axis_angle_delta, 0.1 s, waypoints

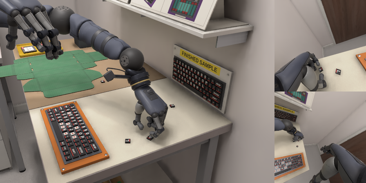R 517 34 313, 0 0 -100, 100 0 0, 96, tips 15 -12 123, 21 106 124, 4 106 125, -13 107 122, -28 104 102. L 719 201 17, -7 -12 -99, -90 44 0, 16, tips 17 -25 107, 17 -68 108, 7 -43 74, -10 -40 66, -21 -39 60. Base. Camera 891 -382 485, -29 83 -47, 95 32 0

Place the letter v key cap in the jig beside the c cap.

right position: -0.1 0.0 0.0
left position: 1.2 0.2 -0.9; rotation: -0.08 -0.02 1.00 6.0; gripper: 1.6; thumb: 0.0 0.0 0.0; index: 0.0 0.0 0.0; middle: 0.0 0.0 -0.1; ring: 0.0 0.0 0.0; little: 0.0 0.0 0.0
base: 0.0 0.0 0.0
